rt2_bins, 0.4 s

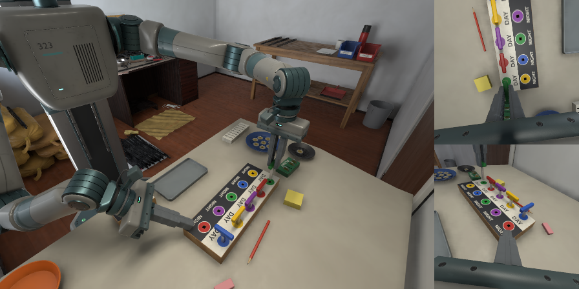R 674 7 832, 47 62 -63, 80 -60 0, 0. L 732 310 898, 0 0 -100, -99 -13 0, 11. Camera 964 -174 1343, -57 57 -59, 70 71 1

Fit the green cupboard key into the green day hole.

0 127 128 127 128 128 128 255 128 127 128 128 128 128 255
